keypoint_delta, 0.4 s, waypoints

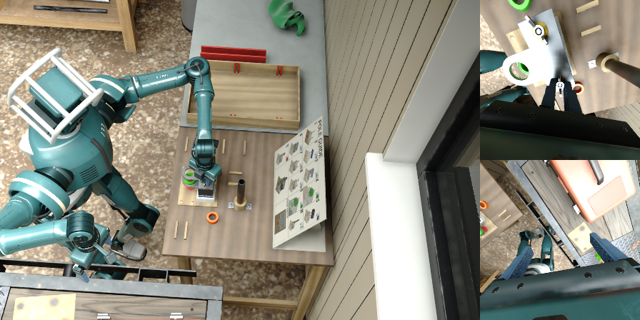R -345 1460 600, 0 100 0, -39 0 -92, 110. L -61 1746 1027, 0 100 0, 82 0 -58, 15. Base. Camera 1871, 3 84 54, 100 -4 0

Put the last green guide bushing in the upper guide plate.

R500500500 L500500500514500491486500509 B500500500
